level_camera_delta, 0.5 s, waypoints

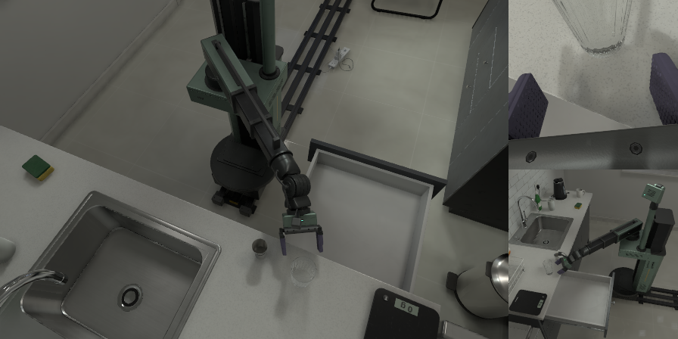R 78 910 264, 6 53 -85, -100 0 -7, 94. Camera 1872, -6 86 51, 100 7 0

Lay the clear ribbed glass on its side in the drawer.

R494501436500500500500
